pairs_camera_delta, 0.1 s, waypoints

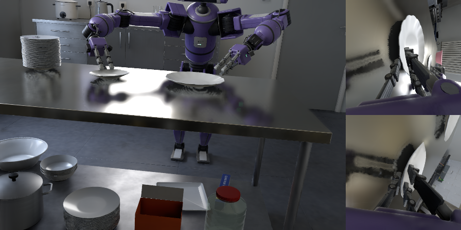R -340 -239 1669, 40 84 -38, 41 -53 -74, 13. L 249 -226 1660, -72 63 -29, -40 -72 -57, 19. Camera 989, 6 -95 -32

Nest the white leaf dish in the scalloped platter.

R: position x=+4 y=+9 z=-4 rotation rx=+0.0 ry=-0.5 rz=-0.1 | L: position x=+0 y=+0 z=+0 rotation rx=+0.1 ry=-0.1 rz=+0.3
